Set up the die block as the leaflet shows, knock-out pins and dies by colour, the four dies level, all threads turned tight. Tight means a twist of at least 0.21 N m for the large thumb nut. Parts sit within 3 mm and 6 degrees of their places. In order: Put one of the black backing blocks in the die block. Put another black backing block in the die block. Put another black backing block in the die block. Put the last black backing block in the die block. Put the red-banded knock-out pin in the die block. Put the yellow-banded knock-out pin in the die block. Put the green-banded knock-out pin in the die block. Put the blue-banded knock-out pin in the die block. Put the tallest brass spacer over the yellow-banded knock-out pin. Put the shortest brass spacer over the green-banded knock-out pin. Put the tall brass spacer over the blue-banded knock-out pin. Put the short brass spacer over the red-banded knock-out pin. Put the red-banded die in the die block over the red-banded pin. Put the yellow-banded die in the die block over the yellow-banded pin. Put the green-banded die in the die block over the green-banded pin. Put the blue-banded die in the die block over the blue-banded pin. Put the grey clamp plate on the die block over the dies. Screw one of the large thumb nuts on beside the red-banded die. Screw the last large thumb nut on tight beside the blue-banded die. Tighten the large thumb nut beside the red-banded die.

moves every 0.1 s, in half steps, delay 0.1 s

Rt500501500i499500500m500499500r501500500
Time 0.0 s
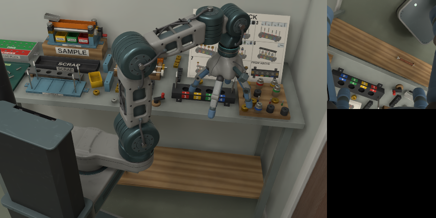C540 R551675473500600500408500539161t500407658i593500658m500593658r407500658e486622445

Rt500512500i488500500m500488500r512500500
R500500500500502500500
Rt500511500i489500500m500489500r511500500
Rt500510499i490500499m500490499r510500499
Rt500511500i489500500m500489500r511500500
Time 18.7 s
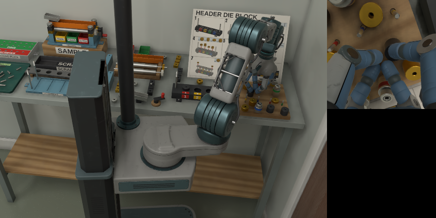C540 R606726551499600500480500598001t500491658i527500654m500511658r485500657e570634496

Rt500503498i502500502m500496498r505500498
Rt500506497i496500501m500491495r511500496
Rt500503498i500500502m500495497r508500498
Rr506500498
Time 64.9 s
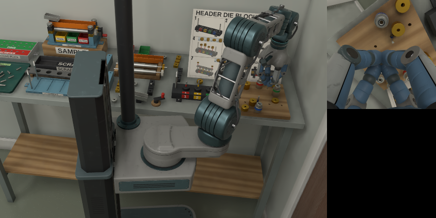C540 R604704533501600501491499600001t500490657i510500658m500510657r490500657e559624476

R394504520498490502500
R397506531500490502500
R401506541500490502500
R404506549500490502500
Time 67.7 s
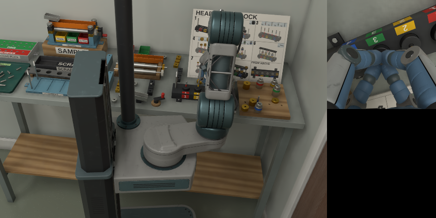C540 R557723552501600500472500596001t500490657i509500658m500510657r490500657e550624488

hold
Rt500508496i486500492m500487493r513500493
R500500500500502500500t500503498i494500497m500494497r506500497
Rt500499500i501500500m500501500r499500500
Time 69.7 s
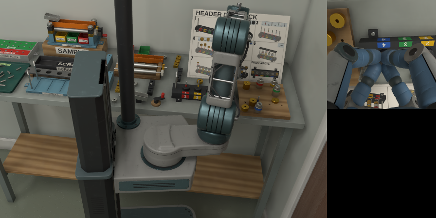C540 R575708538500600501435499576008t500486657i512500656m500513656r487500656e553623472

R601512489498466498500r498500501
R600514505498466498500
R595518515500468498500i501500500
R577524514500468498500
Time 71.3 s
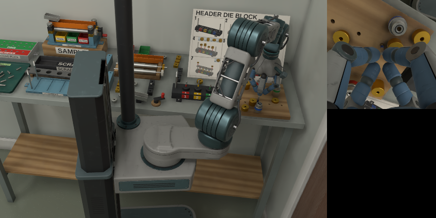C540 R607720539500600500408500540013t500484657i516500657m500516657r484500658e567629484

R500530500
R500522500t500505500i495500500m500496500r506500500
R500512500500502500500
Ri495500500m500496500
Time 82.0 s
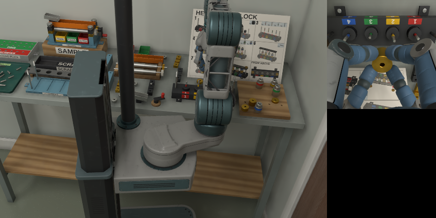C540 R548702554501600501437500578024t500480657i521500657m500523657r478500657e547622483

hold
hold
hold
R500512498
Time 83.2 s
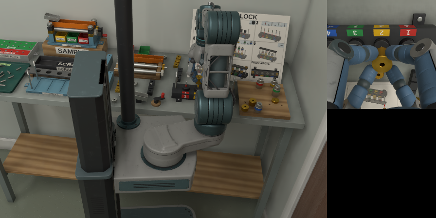C540 R545717553500600500437500578024t500480657i521500657m500523657r478500657e547623487

R500526500i484501492m499483492r516501492
R500514500i484501492m499483492r516501492
Ri484501492m499483492r516501492
Ri484501492m499483492r516501492
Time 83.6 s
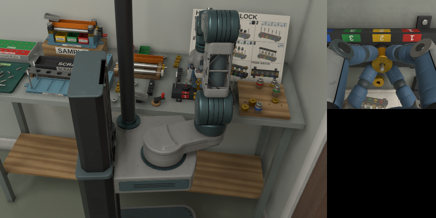C540 R545722553500600500437500578024t500480657i521500657m500523657r478500657e547624489

Ri484501492m499483492r516501492
Rt500507496i488501494m499487494r512501494
Rt500503499i496500498m500496498r504500498
R500500500500502500500t500499500i501500500m500501500r499500500
Rt500497500i503500500m500503500r497500500
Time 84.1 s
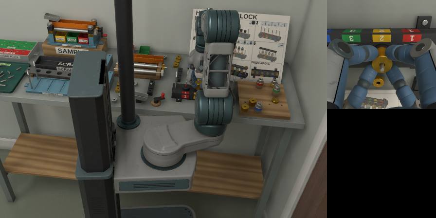C540 R545722553500600500438500578025t500480657i522500657m500524657r477500657e547624489

Rt500495500i505500500m500505500r495500500
Rt500491500i507500500m500507500r493500500
Rt500493500i505500500m500505500r496500500
Rt500496500m500501500
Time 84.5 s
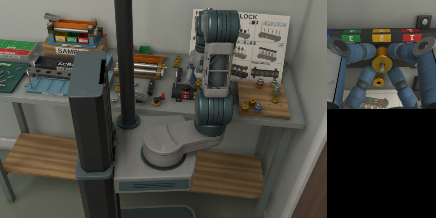C540 R545722553500600500438500579038t500473657i527500657m500529657r472500657e547624489

R500494500
R502472498500498500500
R506448496m500501500
R525430488t500503499i495500499m500496499r505500499
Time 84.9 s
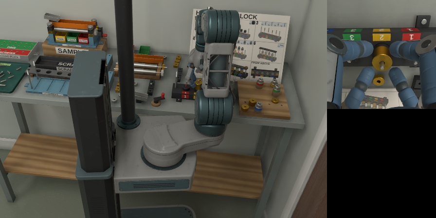C540 R545718553500600500437500578040t500470657i529500657m500529657r471500657e547623486

R544426477t500502500i499500500m500498500r502500500
R567444467498502500500t500504499i494500498m500494498r505500498
R581468460498504500500t500499501i501500501m500501501r499500501
R589490456t500503499i494500498m500495498r505500498
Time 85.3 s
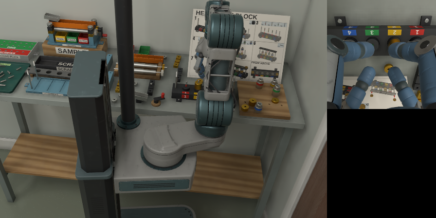C540 R556704548500600500438500579034t500473657i525500656m500526656r474500656e549622477

R593500457500502500500t500499500i502500501m500502501r498500501
R595506463i502500501m500501501
R599506469500502498500t500498501
R600506479498504498500
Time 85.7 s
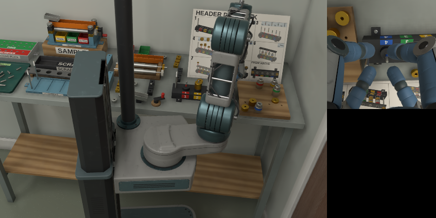C540 R577704539499600500439499579035t500473657i526500657m500527657r474500657e553623474

R601506487
R602508497500502498500
R602508503500504498500
R601510511
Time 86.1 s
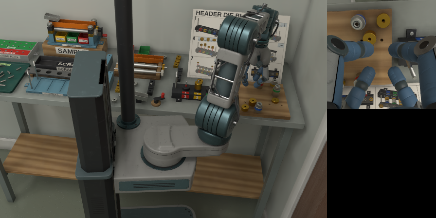C540 R599706537499600500441500581037t500472658i527500658m500528658r473500657e561625480

R599516517500502498500
R591528517500502498500
R579540514
R553546510502504498500
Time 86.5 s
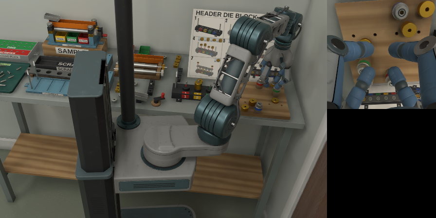C540 R620710540499600499442500582037t500472658i527500658m500528658r473500657e573632490

R525542508e523522510
R508524505500502498500
hold
hold
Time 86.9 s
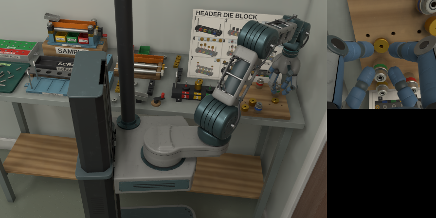C540 R625717541500600499444500583037t500472658i527500658m500528658r473500657e577635491

hold
R500518500
R500536502
R498548502
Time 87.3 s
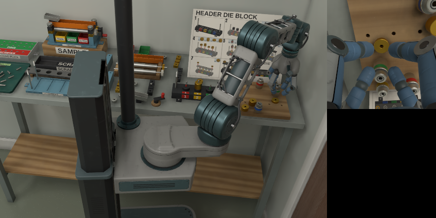C540 R625720542500600499444500583037t500472658i527500658m500528658r473500657e577636492

R498550500
R500544500
R502532500
R500516500
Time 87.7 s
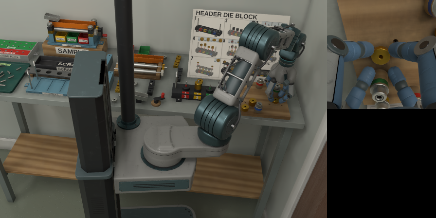C540 R625730542500600499444500583037t500472658i527500658m500528658r473500657e579638494

hold
hold
Rt500505500i495500500m500495500r504500500
hold
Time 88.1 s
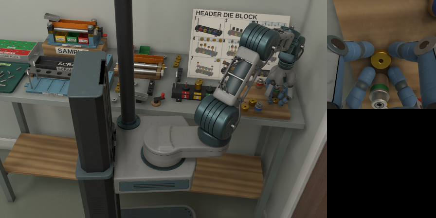C540 R625731542500600499444500583035t500473658i527500658m500527658r473500657e579638494

Rt500505500i494500500m500495500
Rt500505500i494500500m500495500r504500501
Rt500505500i494500500m500495500r504500501
Rt500501499i498500499m500499499r501500500
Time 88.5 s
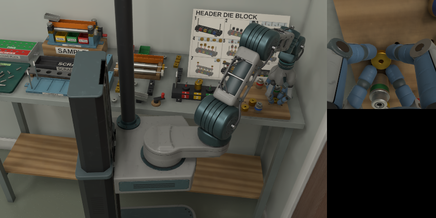C540 R625731542500600500444500583026t500478658i521500659m500522658r477500658e579638494

Rt500509495i485500492m500486493r513500493
Rt500518490i472500483m500472484r527500484
Rt500524486i464500475m500464476r535500476
Rt500520489i468500479m500468480r531500480
R500508498500500500500i473500482m500474483r525500484
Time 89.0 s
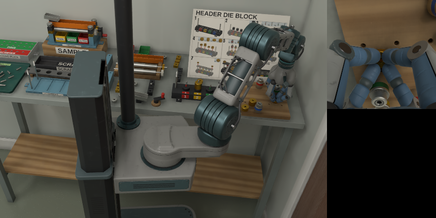C540 R625730542500600500444500583011t500485654i514500655m500514654r484500654e579638494

Rt500517490i473500481m500473482r526500483
Ri472500480m500473481r527500482
R500502500m500472481
R500478500
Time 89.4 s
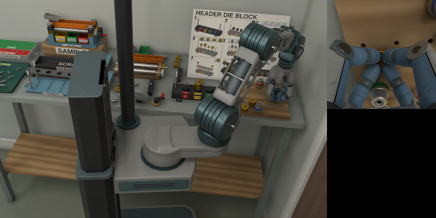C540 R625730542500600500444500583011t500485654i514500655m500514654r484500654e579638494

R500446500
R500414500t500513493i478500486m500479486r521500487
R494402500t500512493i479500487m500480487r520500488
R466412505t500514492i476500485m500477485r523500486
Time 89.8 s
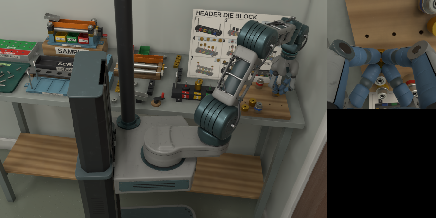C540 R625714542500600500444500583011t500485654i514500655m500514654r484500654e575634491

R433428511500498500500t500516490i473500481m500474482r526500483
R411450516t500517490i471500480m500472481r527500482
R399470517
R394484518500498502500
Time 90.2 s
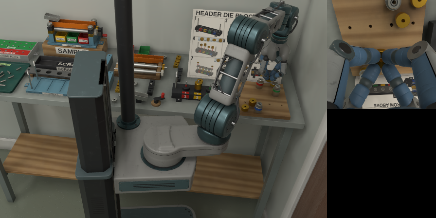C540 R607703545501600500443500582011t500485654i514500655m500514655r484500654e564628486

R392488518
R394492518
R392496518500498502500
R392502518
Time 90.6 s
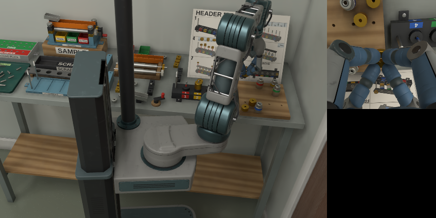C540 R584701548501600501442500582011t500485654i514500655m500514655r484500654e555624482

R395506516
R399514517500498502500
R407524515
R433534511
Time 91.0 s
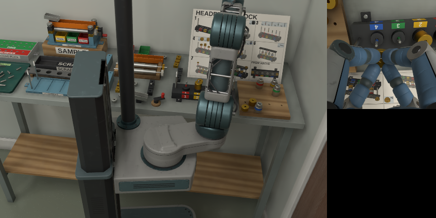C540 R562704551501600500441500581011t500485654i514500655m500514655r484500654e550623482

R464538505500498500500
R486526503
hold
R500500500500500502500t500515491i474500482m500475483r524500484
